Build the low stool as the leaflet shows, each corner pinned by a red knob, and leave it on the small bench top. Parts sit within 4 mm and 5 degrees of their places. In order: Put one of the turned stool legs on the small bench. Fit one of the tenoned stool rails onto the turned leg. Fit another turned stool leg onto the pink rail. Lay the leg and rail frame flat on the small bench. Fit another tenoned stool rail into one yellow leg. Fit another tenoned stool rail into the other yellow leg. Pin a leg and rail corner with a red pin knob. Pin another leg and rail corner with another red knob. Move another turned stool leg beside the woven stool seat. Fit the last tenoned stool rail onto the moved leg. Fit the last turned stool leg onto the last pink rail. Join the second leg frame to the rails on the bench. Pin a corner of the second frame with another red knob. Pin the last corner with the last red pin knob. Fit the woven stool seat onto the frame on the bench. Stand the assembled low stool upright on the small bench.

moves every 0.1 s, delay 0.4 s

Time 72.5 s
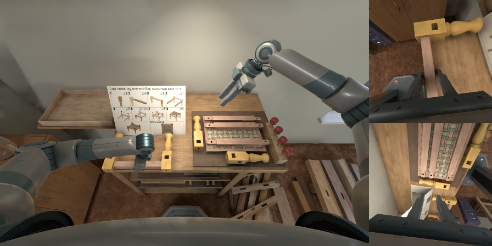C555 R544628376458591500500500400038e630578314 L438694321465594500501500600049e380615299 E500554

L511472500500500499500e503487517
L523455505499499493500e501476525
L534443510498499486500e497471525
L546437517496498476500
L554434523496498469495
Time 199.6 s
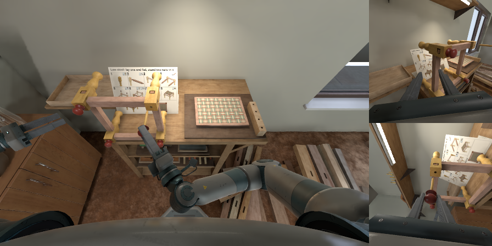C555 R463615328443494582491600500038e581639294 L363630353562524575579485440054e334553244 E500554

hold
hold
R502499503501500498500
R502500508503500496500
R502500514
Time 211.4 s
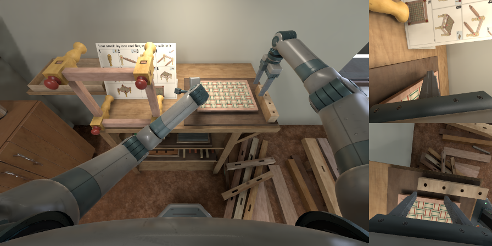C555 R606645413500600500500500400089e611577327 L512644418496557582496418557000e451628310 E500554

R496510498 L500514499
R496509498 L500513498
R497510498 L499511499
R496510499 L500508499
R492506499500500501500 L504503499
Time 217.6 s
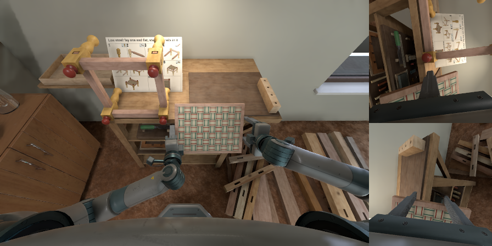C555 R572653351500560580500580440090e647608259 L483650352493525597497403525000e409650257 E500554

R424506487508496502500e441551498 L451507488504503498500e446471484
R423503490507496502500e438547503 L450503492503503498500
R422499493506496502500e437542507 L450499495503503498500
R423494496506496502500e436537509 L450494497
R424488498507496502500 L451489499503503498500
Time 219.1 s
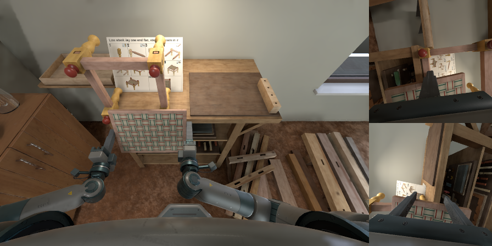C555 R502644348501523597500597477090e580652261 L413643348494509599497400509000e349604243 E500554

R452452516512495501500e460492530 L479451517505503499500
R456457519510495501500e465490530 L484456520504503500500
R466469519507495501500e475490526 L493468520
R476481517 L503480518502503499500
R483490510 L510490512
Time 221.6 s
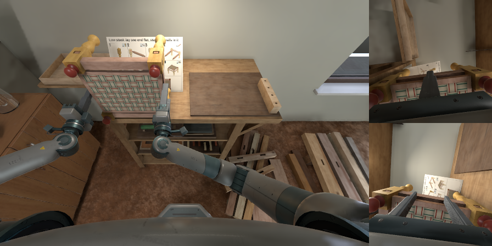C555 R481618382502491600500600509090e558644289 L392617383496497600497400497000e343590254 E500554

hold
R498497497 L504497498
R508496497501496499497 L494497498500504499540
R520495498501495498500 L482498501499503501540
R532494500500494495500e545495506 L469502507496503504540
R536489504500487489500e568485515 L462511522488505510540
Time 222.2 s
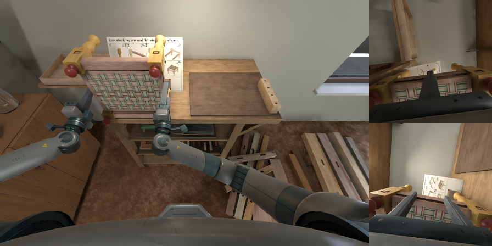C555 R481618383502491600500600509090e558643289 L392618385496497600497400497000e343590255 E500554

R534483507501480483500e586471524 L458520535481509517540
R532480507502476479500 L459527537478512520521
R529480505502474479500 L462532533478515521500
R525483501503473479500 L467535523481519522500
R522485497505470478500 L472538513485525523500
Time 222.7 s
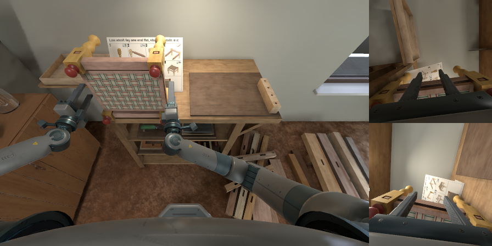C555 R490615384490492599507599509087e579640293 L382620389503505600504400505079e340581256 E500554

R518488493506469479500 L480540500490528522500e508521509
R512493488508471481500 L490537488496529519500e510531501
R507496484508472483500 L499530480501529515500
R499500477512472484500 L508519471507531513500
R493502468516470485500 L515510463513534511500
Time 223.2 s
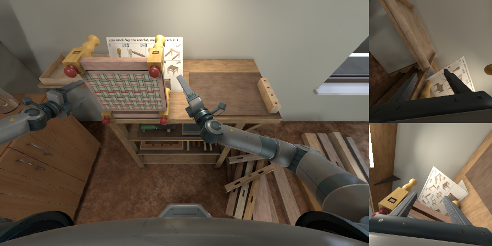C555 R500608385451496587532592522087e617615301 L367634401521535591540411524088e340579262 E500554

R484505455522470487500 L521499456517535508500
R479506445526472490500 L525488452521536505500
R480506440528476494500 L526479452522533502500
R485505440528481498500e478563449 L525474455521530500500
R492503441529484501500 L523470456521528498500
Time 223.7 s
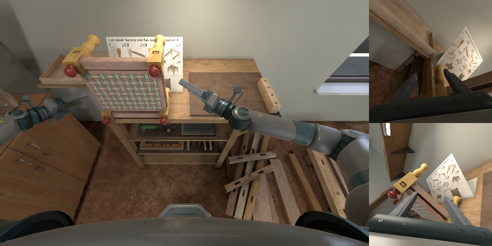C555 R500607377420500560538577551087e631602299 L368645391552537577563422496088e344592259 E500554

R502502438531486504500 L523464453523528497500
R511503435533486505500 L522459449526528495500
R521505436533487505500 L519453444529528493500
R526506441532487505500 L515449440531527492500
R524506454525490504500 L508448437533525490500
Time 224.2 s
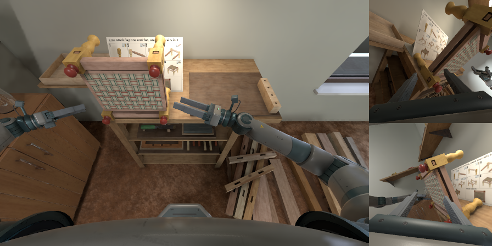C555 R493610353405488530521546586087e623626278 L377636373581518556552433447088e347598258 E500554

R517504468518493503500 L502449435534522489500
R510502482510496502500 L496453436534518489500
L492458440532515490500
L491468452526511492500
L494478466518507494500e498499496
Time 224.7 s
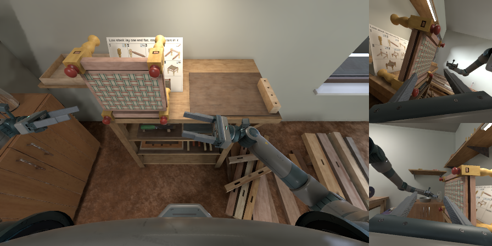C555 R501612330403475505504506600087e619637259 L382617349597492524519461410088e348600257 E500554

L498488481510504497500
L500493491
L501497496
hold
hold
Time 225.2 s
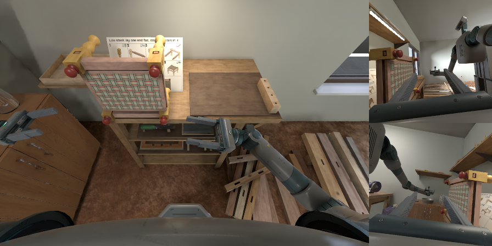C555 R503613327404474501501500600087e619637258 L379603329597475501501497400088e347600253 E500554

hold
hold
R502499499 L503499499
hold
R503500499 L503499499
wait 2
R501499499
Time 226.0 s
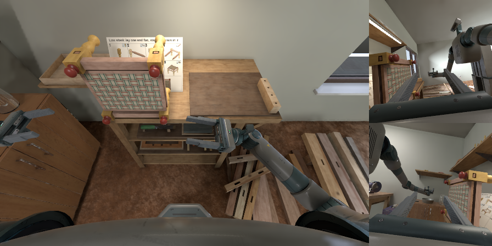C555 R503613327404474501501500600087e619637258 L379603328597475499499499400088e347600252 E500554

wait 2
B505500500
B515501500
B527503500
B538504500
B546504500
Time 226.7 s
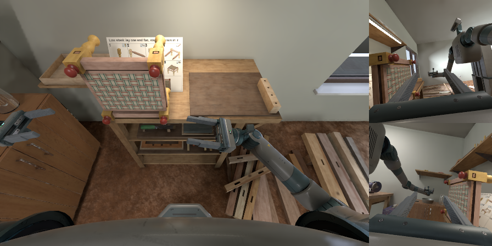C555 R503613327404474501501500600087e619637259 L379603328597475499499499400088e347600253 E500554

B552504500
B556504500
B557505500
B556505500
B552504500
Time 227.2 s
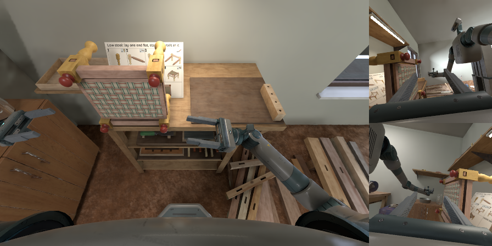C555 R503613327404474501501500600087e619637262 L379603328597475500499499400088e347600256 E500554

B546504500
B538503500
B528502500
B517501500
B507501500
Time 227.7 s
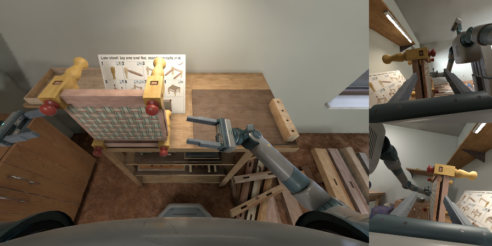C555 R503613326404474501501500600087e619637257 L379603328597475499499499400088e347600251 E500554

hold
hold
hold
hold
hold
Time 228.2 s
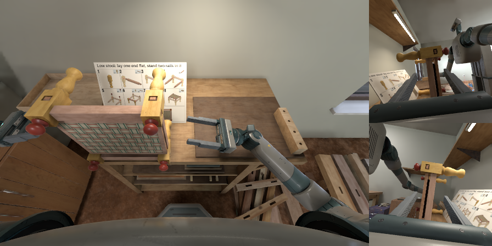C555 R503613326404474501501500600087e619637257 L379603327597475499499499400088e347599251 E500554

hold
hold
hold
hold
hold
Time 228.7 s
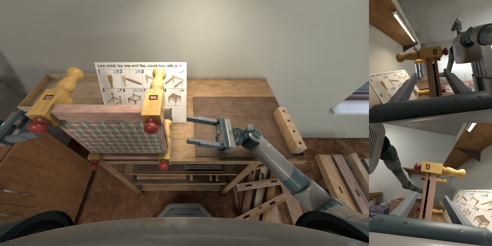C555 R503613327404474501501500600087e619637258 L379603328597475499499499400088e347600252 E500554

R489505498500501499500 L508506500499498501500
R476511498 L515515500498496501500
R466519499 L523530499500496502500
R465523502500499500500 L527541499501498501500
R470518502 L528542499502501500500
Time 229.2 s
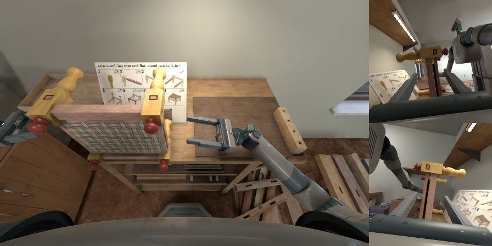C555 R502613327403474501501500600087e619637258 L380603328597475500500499400088e347600252 E500554

R479509502 L526535499501504499500
R488501501 L522520498
L518508498500502499500
hold
L506499498
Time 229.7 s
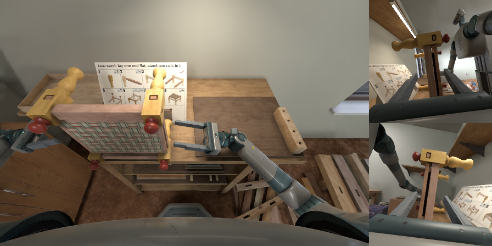C555 R489620327403474501501500600087e608643261 L390618328597475501501500400088e352609251 E500554

L502498499
hold
hold
hold
R495497498 L508497498
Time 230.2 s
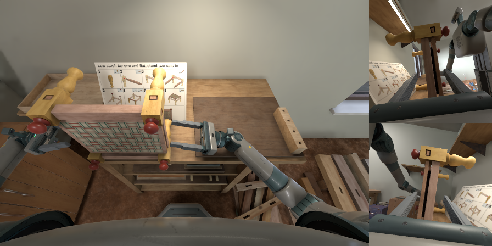C555 R488620328403474501501500600087e607643262 L394620328597474500499499400088e354611251 E500554

R489496497500500501500 L516495498
R483494497 L522493498501501500500
R481493497 L525492498
R480492497501501500500 L526492498
R480492497 L526492498e499499494
R483493498 L522493499
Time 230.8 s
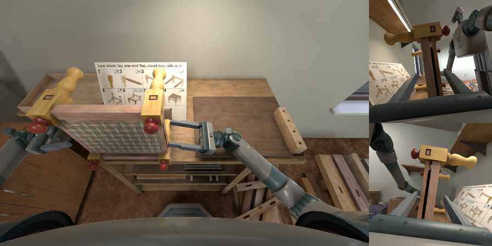C555 R484619327404474501501501600087e605644263 L398619328597474499499500400088e354611250 E500554

R488495498 L517495499
R493497498 L510497499
hold
hold
hold
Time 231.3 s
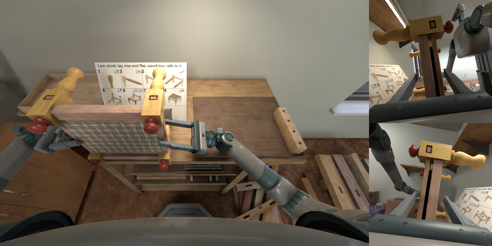C555 R477617327404474501501500600087e601645266 L407617328597474499499500400088e354612247 E500554

R501499499500500501460 L501499499500500501460
R501499499500500501460 L501499499500500501460
R501499499500500500460 L501499499500500500460
R501500499500500500460 L501499499500500500460
R501500499500500500460 L501499499500500500460
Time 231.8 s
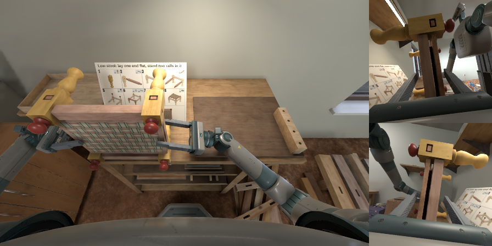C555 R476617326404474501501500600070e600645266 L408617328597474499499500400083e354611247 E500554

R501500499500500500460 L501499499500500500460
R501500499500500500460 L501499499500500500460
hold
hold
hold
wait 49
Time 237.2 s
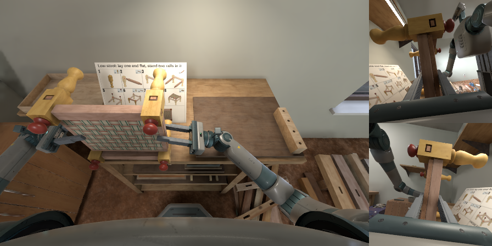C555 R476617326404473501501500600044e600645266 L408617328597474498498500400044e354611247 E500554

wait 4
R501490498 L502489498
R503480497 L503479497
R508469498 L508468498499500500500
R516462498499500500500 L516462498499500500500
R530462502497500501500 L530462502497500500500
R543464508494500501500 L543464508494500500500
R552467512492500501500 L552468512492500500500
R555470513491500501500e542474500 L555470513491500500500e500500512
R557472511490500501500 L557473511490500500500e501500515
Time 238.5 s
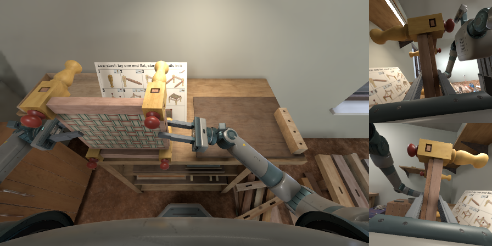C555 R480607326403474502501503600044e608641268 L413607327597475499499497400044e351607244 E500554

R557474510489500501500 L557474510489500500500
R558476509488500501500 L558476509488500500500
R559478508488501501500 L559477509488500500500
R560480508487501501500 L560479509487500500500
R561481508487501501500 L560481508487500500500
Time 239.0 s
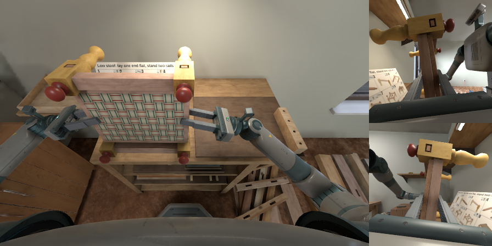C555 R502596332403474505501518598044e625630267 L435596333597475504499482402044e350606247 E500554

R561482508486500501500 L561482508486500499500
R560482508486500500500 L560482508486500499500
R560484508485501500500 L560483508485500499500
R560485508485501500500 L560484508485500499500
R561487507485501500500 L561486507485500499500e516499546
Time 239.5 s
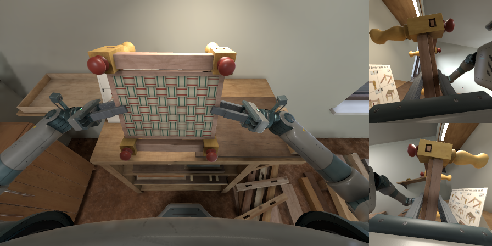C555 R527589336404475511501538593044e640617259 L460589337597477508499463407044e353609256 E500554

R561487508485501500500 L561487508485500499500e517496550
R561489508484501500500 L560488508484500499500e520493554
R560491510483501500500e522458489 L560490510483500500500e523491557
R560494511482501500500e519459492 L560493510482500500500e526487559
R560496512481501500500e516462495 L560496512481500499500e529483561
